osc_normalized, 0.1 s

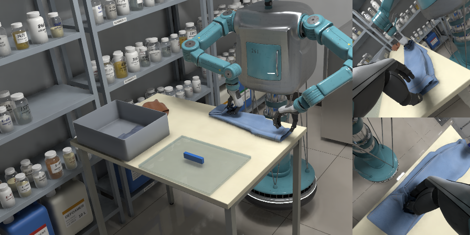R 373 -67 36, -1 -64 -77, 1 77 -64, 0, tips 15 44 122, 20 56 125, 4 53 124. L 443 277 53, 0 -12 -99, 1 99 -12, 45, tips 15 -17 124, 21 -77 125, 4 -77 126. Base. Camera 1941 1020 953, -66 -61 -44, -63 76 -12

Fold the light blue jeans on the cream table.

[0.000, 0.000, 0.000, 0.000, 0.000, 0.000, 1.00, 0.000, 0.000, 0.000, 0.000, 0.000, 0.000, 0.000, 0.000, 0.000, 0.000, 0.000, 0.000, 0.000, 0.000, 0.000, 0.05, 0.000, 0.000, 0.000, 0.000, 0.000, 0.000, 0.000, 0.000, 0.000, 0.000, 0.000, 0.000]
